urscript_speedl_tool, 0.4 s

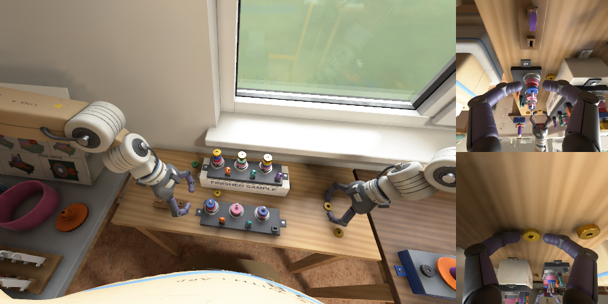R 320 581 222, -40 91 9, -22 0 -98, 35, tips 0 -26 130, 0 25 131. L -108 510 219, 41 91 -3, 8 -1 100, 30, tips 0 24 130, 0 -23 130. Base. Camera 583, 0 79 61, 100 0 0

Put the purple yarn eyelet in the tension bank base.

speedl(in_tool([-0.001, 0.000, 0.000, 0.00, 0.00, 0.00]), a=5) # right
rq_move(184) # right
set_thumb([0.000, 0.000, 0.000]) # right
set_index([0.000, 0.000, 0.000]) # right
speedl(in_tool([0.145, 0.001, -0.046, 0.10, -0.02, 0.19]), a=5) # left
rq_move(192) # left
set_thumb([0.000, 0.000, 0.000]) # left
set_index([0.000, 0.000, 0.000]) # left
set_base([0.000, 0.000, 0.000])
